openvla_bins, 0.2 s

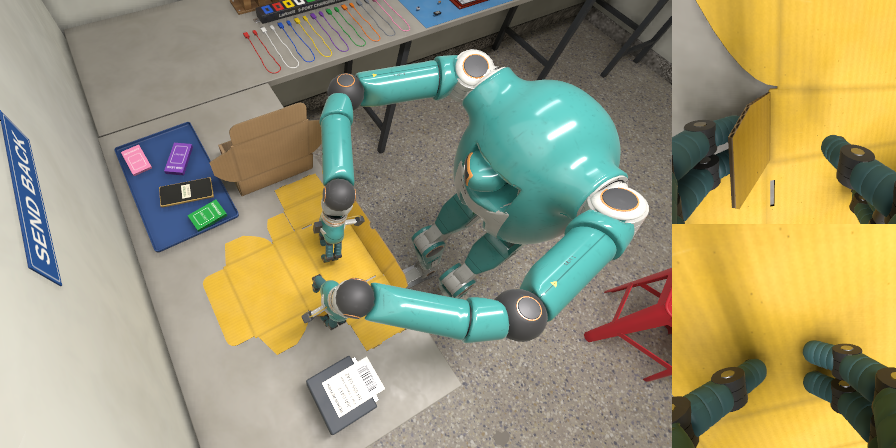R -27 66 1030, -15 55 82, 32 81 -49, 24, tips 0 -20 145, 12 21 147, -12 21 147. L -32 189 922, -29 22 93, -42 -90 8, 51, tips 0 34 146, 12 -34 147, -12 -33 147. Base. Camera 956, 5 -48 -88

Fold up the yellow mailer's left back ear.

128 128 128 128 128 128 74 128 128 128 128 128 128 128 128 128 115 110 136 112 126 127 101 128 128 128 128 128 128 128 128 128 128 128 128
